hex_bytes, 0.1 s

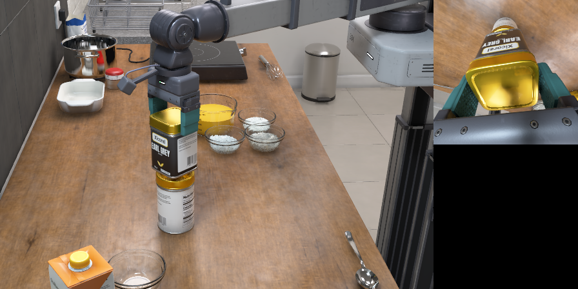R -77 491 1098, 0 100 0, -70 0 71, 81. Camera 738, 1 44 90, 100 -2 0

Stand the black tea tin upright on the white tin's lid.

80280184E8008008003F0
